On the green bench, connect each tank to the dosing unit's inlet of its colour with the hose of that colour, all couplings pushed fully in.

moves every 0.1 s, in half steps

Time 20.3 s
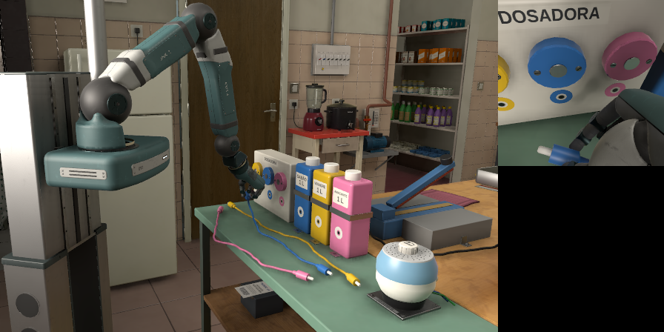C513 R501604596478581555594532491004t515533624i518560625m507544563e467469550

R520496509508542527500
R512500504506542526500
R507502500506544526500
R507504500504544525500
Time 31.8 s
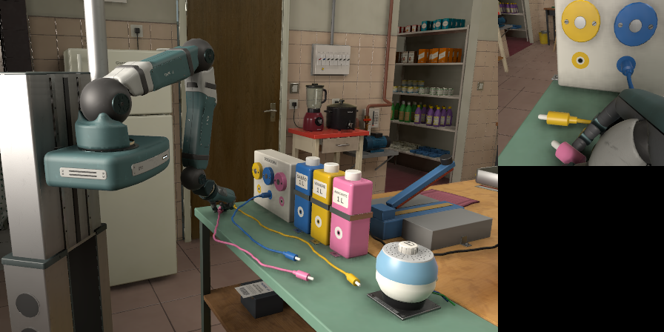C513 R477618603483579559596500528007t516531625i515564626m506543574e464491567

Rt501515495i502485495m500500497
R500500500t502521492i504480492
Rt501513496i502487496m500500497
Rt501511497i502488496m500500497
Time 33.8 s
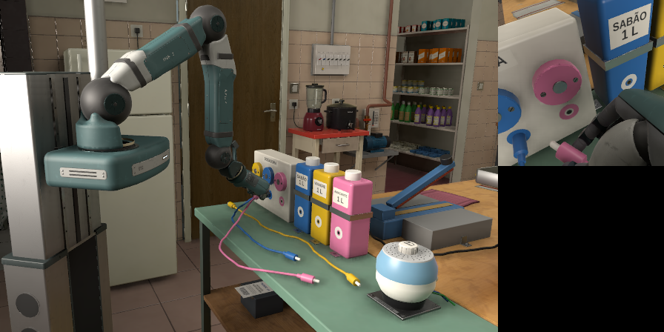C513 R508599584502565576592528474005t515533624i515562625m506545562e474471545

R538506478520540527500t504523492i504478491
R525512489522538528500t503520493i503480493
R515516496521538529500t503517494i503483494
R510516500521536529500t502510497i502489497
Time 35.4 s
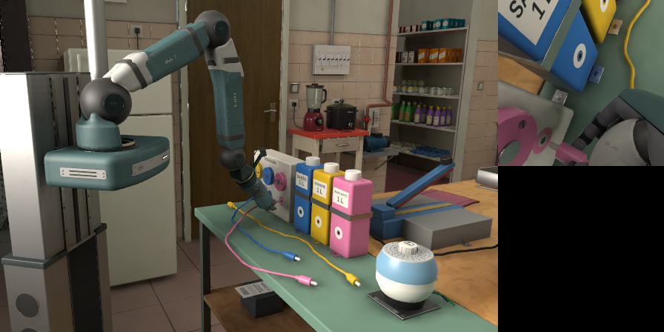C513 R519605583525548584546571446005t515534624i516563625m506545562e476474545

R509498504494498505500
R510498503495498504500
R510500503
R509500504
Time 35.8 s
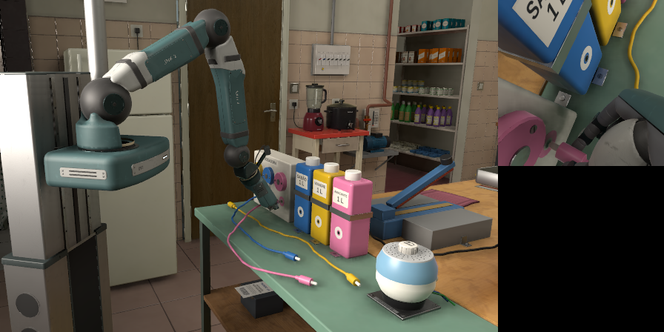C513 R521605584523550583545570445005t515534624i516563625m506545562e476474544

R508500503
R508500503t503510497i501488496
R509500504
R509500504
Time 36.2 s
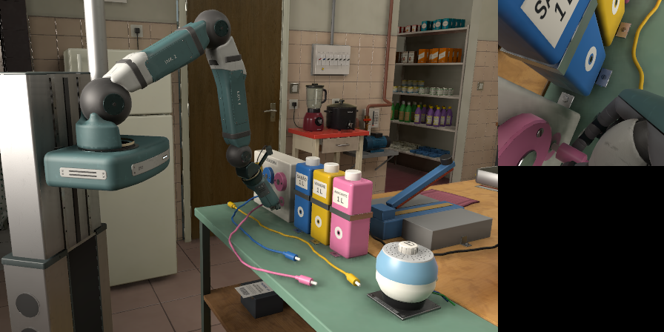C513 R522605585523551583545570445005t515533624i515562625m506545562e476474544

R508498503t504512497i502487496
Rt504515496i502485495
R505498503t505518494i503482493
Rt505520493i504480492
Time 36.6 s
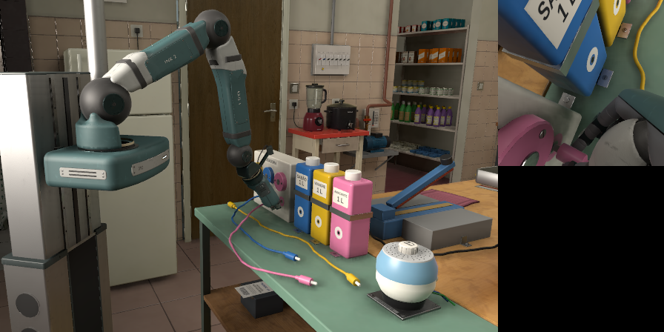C513 R522605585523551583545570445005t515533624i515562625m506545562e477474544

Rt505522492i504477491
Rt506525490i505475489
R508500506
R511500508
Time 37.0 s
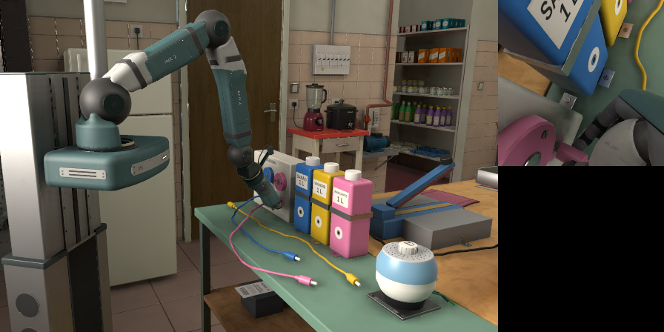C513 R523605585523551583545570445004t515534624i515562625m506545562e477474544

R513500509
R513498509
R516496512
R517494514
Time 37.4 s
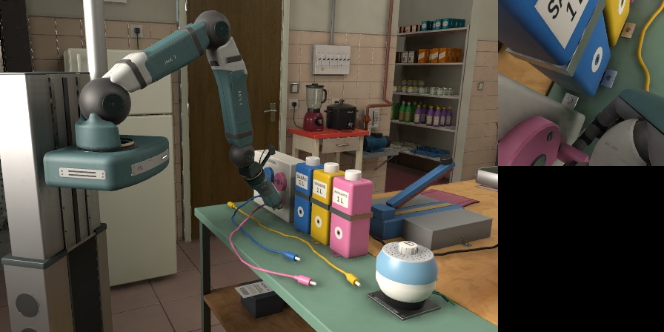C513 R524605586523551583544570444004t514534624i515562625m506545562e477475544

hold
R512496511
R510496510
hold
R509496509
R505496506
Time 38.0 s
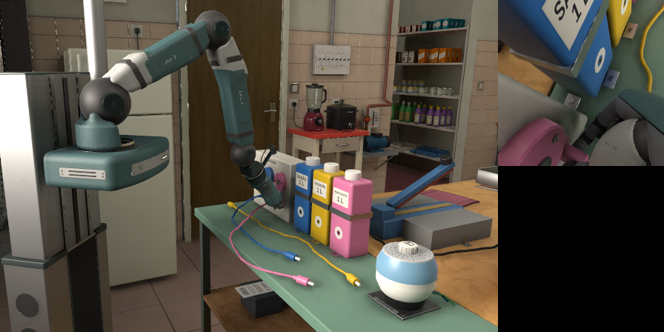C513 R525605586523551583544570444004t515535624i515562625m506545562e477475544

R502498501
R498498499
R497498498501500498500
R495498497
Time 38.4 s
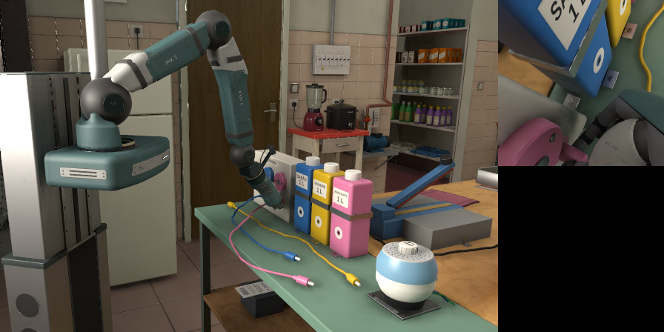C513 R524605586523551583545570445004t516534624i515562625m506545562e477475544

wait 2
Rt504518494i504481493
R498498499t501506498i501493498
Rt500499500i500501500
R500496497t500497500i499503500
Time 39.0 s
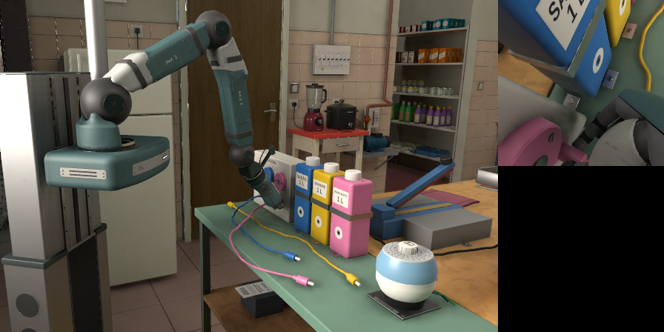C513 R524605586523550583545570445007t516533624i516564625m506545562e477475544

R499496494t500495500i499504500
R497494493500502500500t499492500i499505500m500499505
R493492490t499494500m500499506
R487488484i500501500m500501507
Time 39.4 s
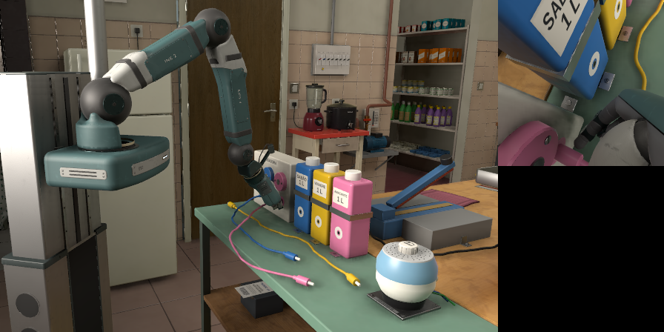C513 R524603584524550583544570445015t516526624i515569625m506544566e476473543

R475472470500502500500m500500506
R465456463498500499500m500500505
R455460478493484493500m500499504
R449478503486466485500
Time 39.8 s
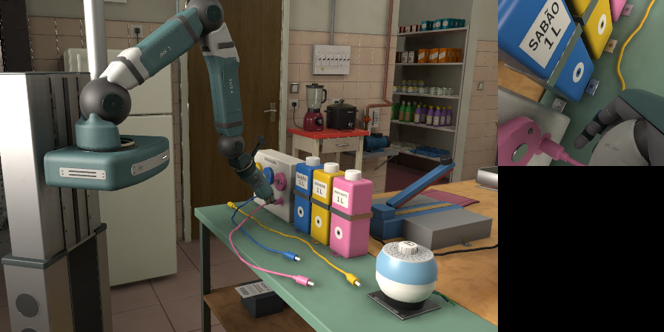C513 R517596579522551583548568445016t515525624i515569625m507544573e472466540

R451496527484456481500
R458506539482452480500
R463508542481450479500
R468504546482450477500
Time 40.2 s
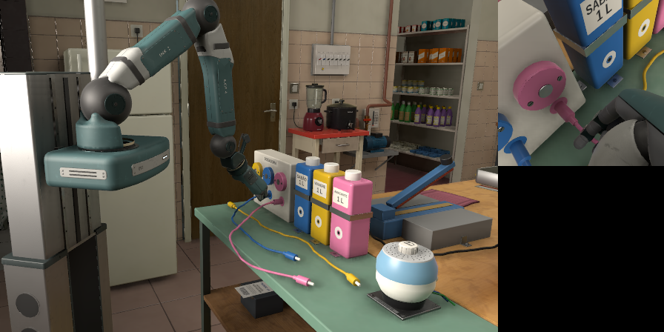C513 R507597586501562579576551459016t515525624i515569625m507543574e469466543

R471502548482452477500
R472502549482452477500
R472502549483452476500
R472502549483452476500
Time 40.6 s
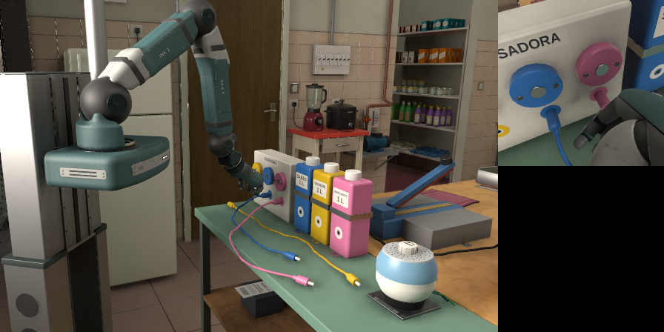C513 R501598595487572568593533483016t515525624i515569625m507543574e466467548

R471506551483452476500
R471512551483452476500
R470518550484452474500
R469520547485454472500
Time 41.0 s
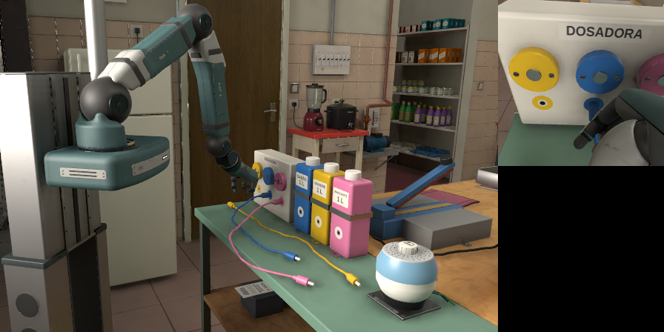C513 R496601604480582554598517510016t515525624i515569625m507543574e464469553

R470522542487458476500
R473522538488464479500
R477520533490470483500
R480516525493476485500
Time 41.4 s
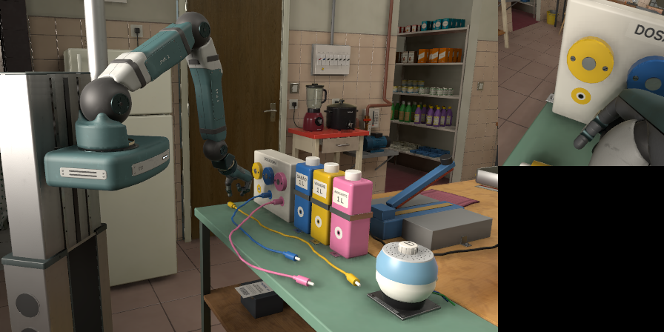C513 R491606611481589541594504535016t515525624i515569625m507543574e462474559

R486512517495482489500
R490510510497488493500
R494504505498494496500
hold
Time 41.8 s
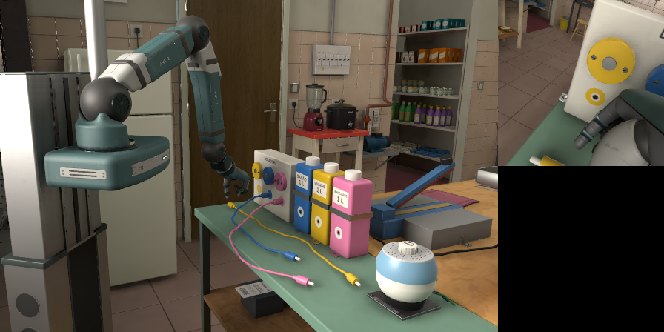C513 R488608613482591537590500544016t515525624i515569625m507543574e461476561

hold
R500500500
R500502500
R499506502
R498512506500500500500
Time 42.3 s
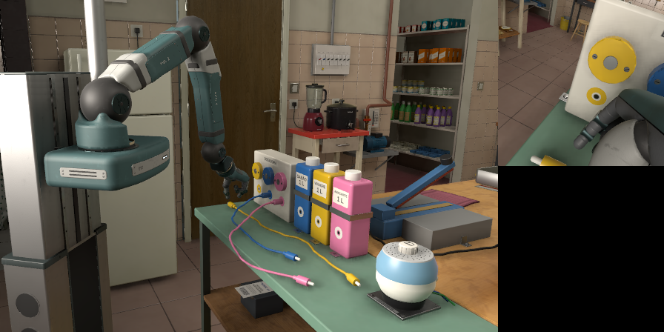C513 R488609613482591537590500544016t515525624i515569625m507543574e461476561

R497520508500498500500
R496524509
R496526509500498500500
R496524509
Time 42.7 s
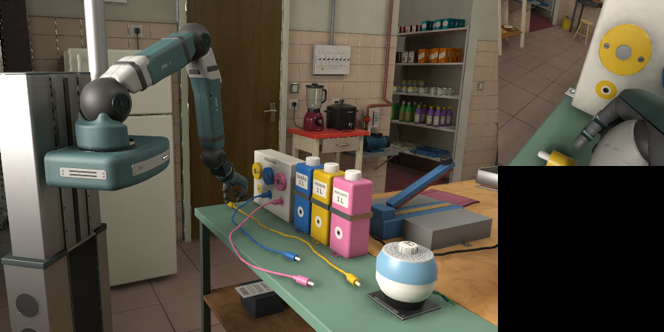C513 R488613616482591536589500545016t515525624i515569625m507543574e461480564

R498522506
R499518504
R499514502
R497510500
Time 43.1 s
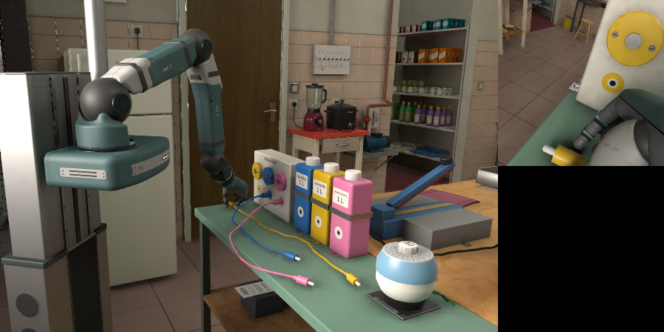C513 R487617616481591536589500545016t515525624i515569625m507543574e462484565

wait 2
R500500500
hold
Rt500504500i500495500
hold
R500498500i500495500
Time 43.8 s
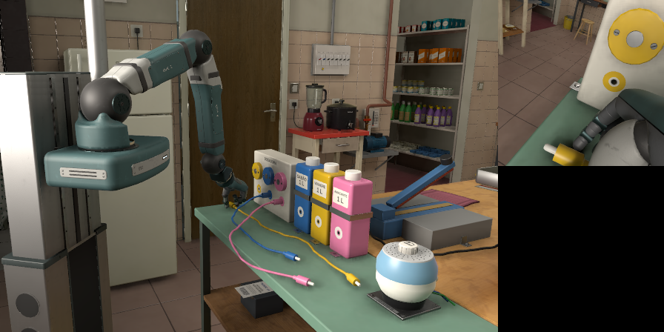C513 R487618617481591536589500545013t515527624i515567625m507543574e462485566

Rt499503500i500495500
Rt500503500i501495500
Rt500503500i501495500
Rt500499500i500499499
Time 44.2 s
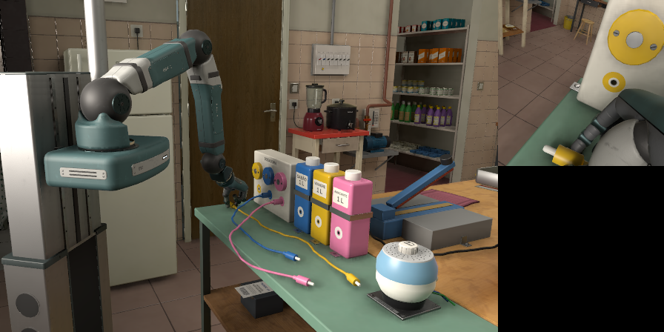C513 R487617617481591536589500545007t515530624i516561626m507543574e462485566

Rt501509498i501490497m500500499
Rt502519493i503481492m500500497
Rt503527490i505475489
Rm500500497
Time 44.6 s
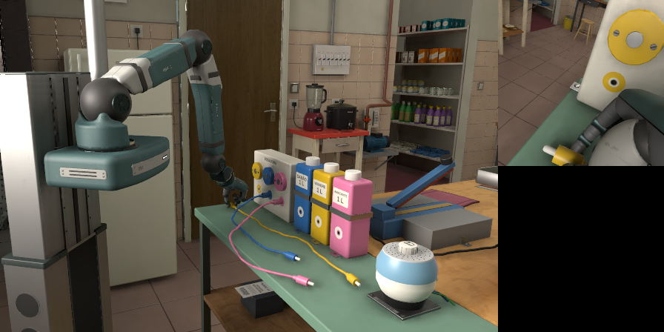C513 R487617617481591536589500545005t515532624i516559625m507544571e462485566

Ri505475489m500500497
Rm500500497
Rm500500497
hold
R500498500m500500497
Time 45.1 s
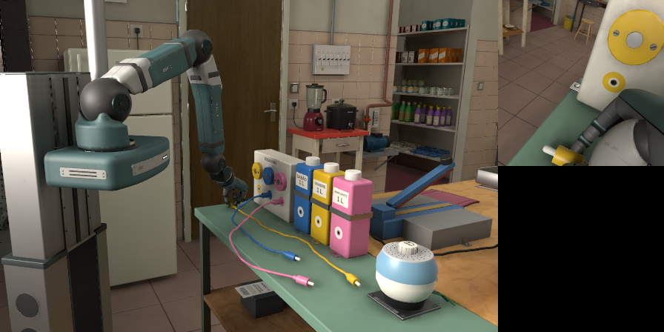C513 R487617617481591536589500545004t515532624i516559625m507544567e462485566

R500488500500500500500
R501474498502502501500
R506460499503510507500m500500497
R510454500504518515500
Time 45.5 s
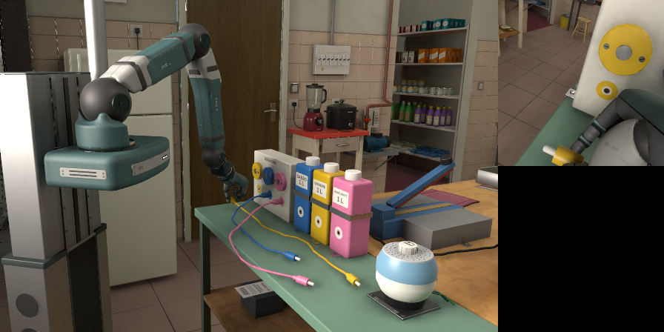C513 R488613616480591538590502543005t515532624i516559625m507544565e461481564

R516462499507528522500
R520474497509536529500
R521482498508540530500
R523482499509540529500
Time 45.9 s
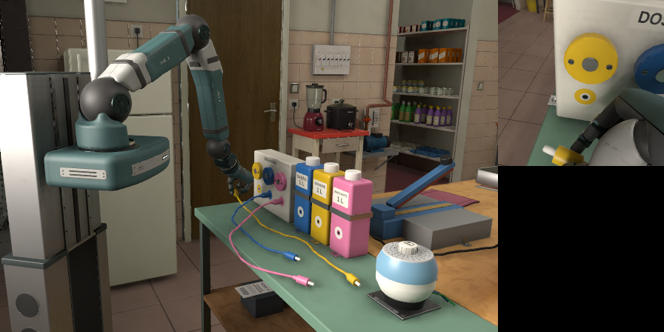C513 R491606617474583549596520518005t515532624i516559625m507544563e461475560

R521486498509540529500
R518488498509542529500
R516492499509542529500
R513494499509542529500
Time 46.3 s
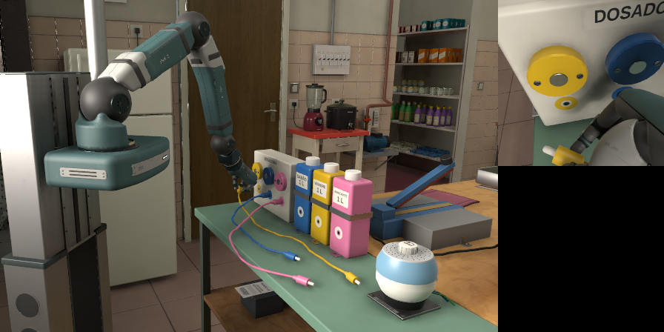C513 R494604617474575561593536495005t515532624i516559625m507544563e461473559

R511498498508542527500
R508502499508542527500
R506504499508542527500
R504506501506542526500
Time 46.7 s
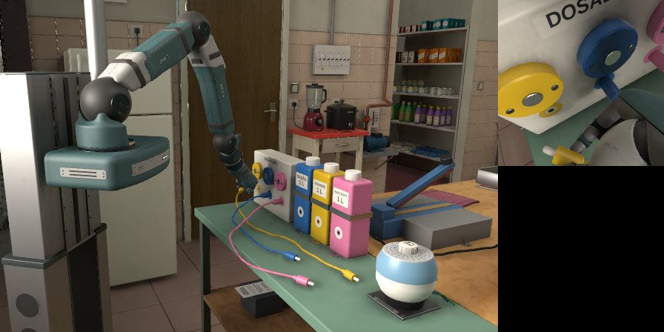C513 R496603618480566573579555472005t515532624i516559625m507544563e461473558

R504504501506542526500
R504504501506544526500
R504504501504544525500
R504504501504544525500
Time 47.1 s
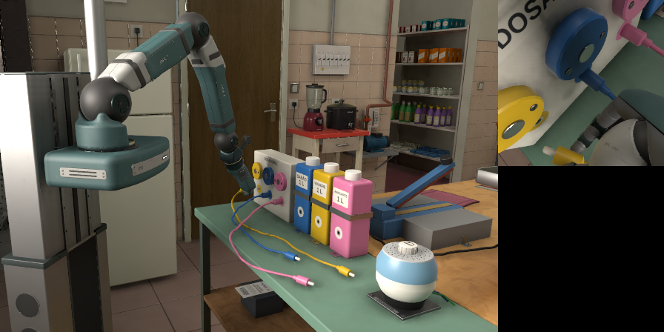C513 R498604618492560580555569454004t515532624i516559625m507544563e461474559

R506502502504542522500
R507502505503536520500
R507502505501530516500
R505502503501524513500
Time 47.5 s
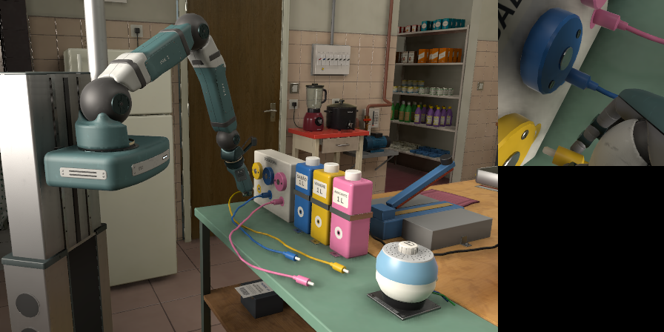C513 R499605619506558581529577443004t515532624i516559625m507544563e461474560

R503500502501516508500
R502500501501512506500
hold
hold
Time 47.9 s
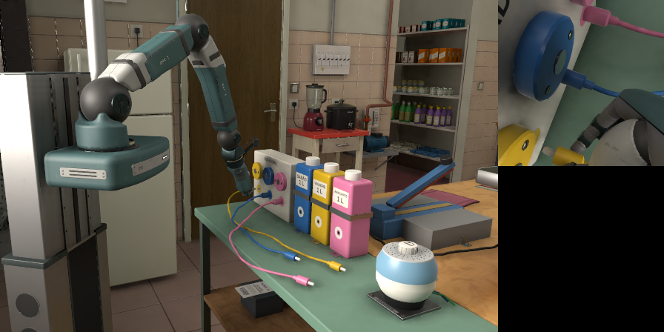C513 R500605619510558581522578442004t515532624i516559625m507544563e461475560

hold
Ri504476489m500501500
Rt504526489
hold
R504500501
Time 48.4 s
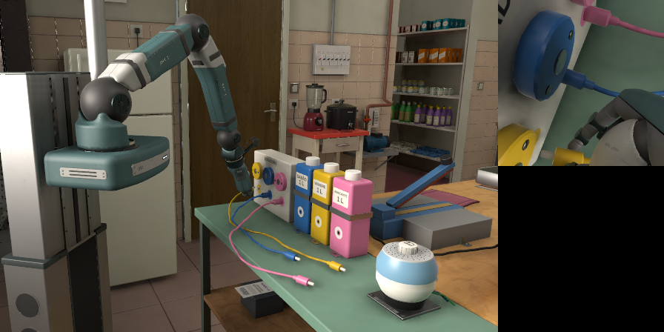C513 R500605619510558581523578442004t513533623i520559625m507545563e461475560

R508500503500502500500t507524490i501475488
R509500504
R509500504499502502500
R510500503499502502500t507525490i504476489
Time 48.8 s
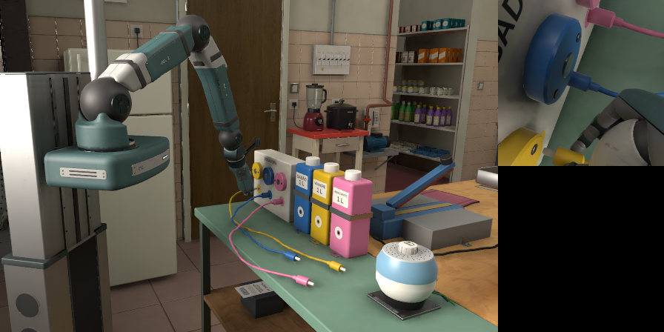C513 R501605620510558581522578441005t514532623i516559625m507545563e461475560

R510500503
R509500504
R508500503500502500500
R509498504
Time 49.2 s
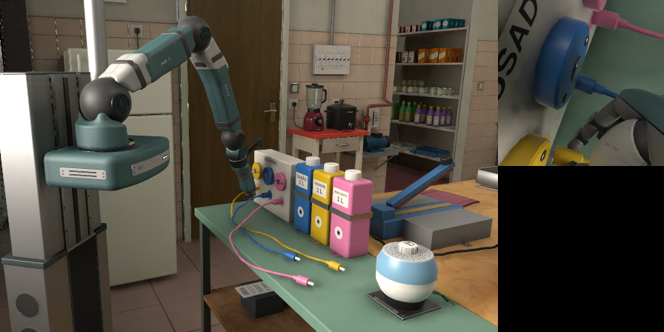C513 R503605621511559580521578441004t515533623i520559625m507545563e462476560

R513498506
R511498508t507524490i500475488
R513496509
Rt510523491i501474488
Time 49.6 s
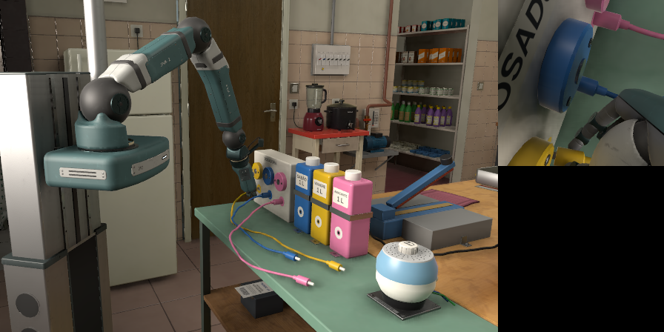C513 R504606621511559580520577440003t513534623i519560626m507545563e462477561

hold
hold
Ri504475489
hold
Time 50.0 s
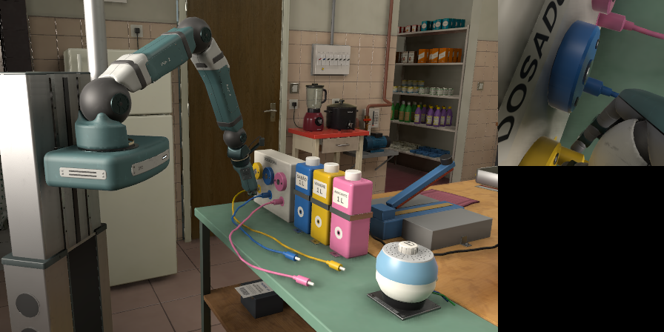C513 R505605622511558580521578441004t516533623i516559625m507545563e462477561

hold
hold
R507498505
R510498507
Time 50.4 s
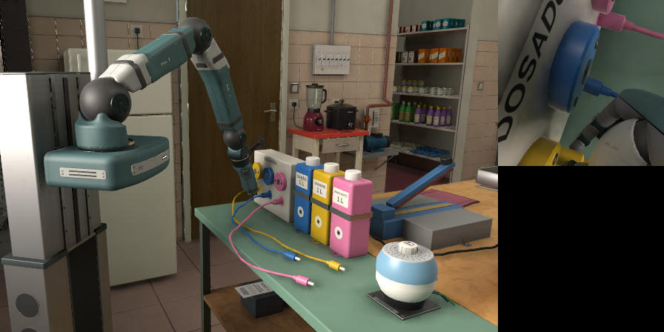C513 R505605622511559580521578440004t517533623i517560625m507545563e462477561

R513496509
R515496510
R515494513
R517494514503502500500
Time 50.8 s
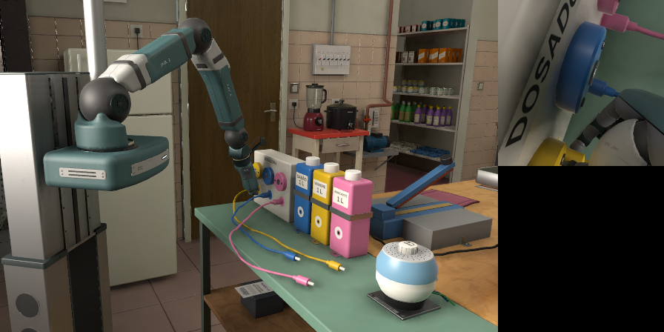C513 R506605623511559580520577440004t517533623i517560626m507545563e463477561

hold
hold
hold
R508496506
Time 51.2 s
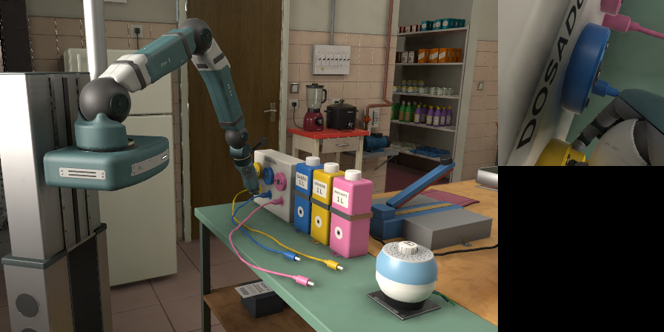C513 R506605623511559580520578440004t516534623i517561626m507545563e463478561

R503496502
R500498500
R497498498
R497496498
